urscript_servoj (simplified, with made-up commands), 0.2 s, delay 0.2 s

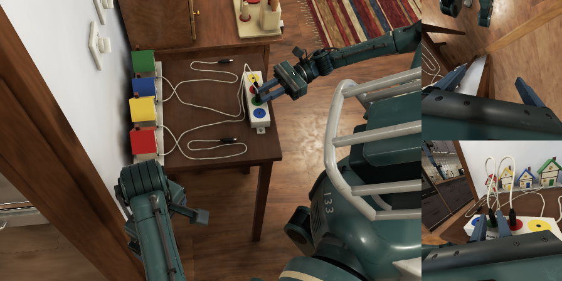R joints 67 89 -99 110 16 40 -130, 422 -274 813, 51 85 -11, 86 -51 0, 23. L joints -18 134 40 110 134 -88 42, 369 253 1006, 0 0 -100, 0 100 0, 110. Torso joints 227. Base. Camera 117 426 1769, 31 -44 -84, -85 -52 -4
right: servoj([1.1625, 1.5530, -1.7226, 1.9143, 0.2835, 0.7060, -2.2718])
right: rq_move(203)
left: servoj([-0.3186, 2.3413, 0.7002, 1.9154, 2.3330, -1.5352, 0.7280])
left: rq_move(0)
set_torso([0.227])
set_base([0.000, 0.000, 0.0000])

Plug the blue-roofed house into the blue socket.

right: servoj([1.2011, 1.6964, -1.4880, 2.0578, -0.3132, 0.5982, -1.5065])
left: servoj([-0.3194, 2.3417, 0.7002, 1.9148, 2.3329, -1.5349, 0.7277])
